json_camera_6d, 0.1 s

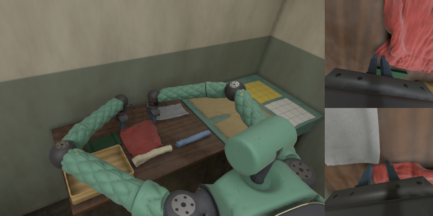R -69 86 1602, -7 78 62, 48 57 -66, 38. L -265 124 1495, -8 79 61, 48 57 -67, 11. Camera 1073, 7 -78 -62
{"right": {"position": [-0.069, 0.086, 1.602], "rotation": [0.873, -0.251, 0.418, 0.482, 0.574, -0.662], "gripper": 0.038}, "left": {"position": [-0.265, 0.124, 1.495], "rotation": [0.874, -0.243, 0.420, 0.479, 0.569, -0.668], "gripper": 0.011}}

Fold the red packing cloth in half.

{"right": {"position": [-0.069, 0.087, 1.603], "rotation": [0.873, -0.252, 0.417, 0.482, 0.576, -0.661], "gripper": 0.038}, "left": {"position": [-0.265, 0.135, 1.504], "rotation": [0.874, -0.243, 0.421, 0.479, 0.570, -0.667], "gripper": 0.011}}
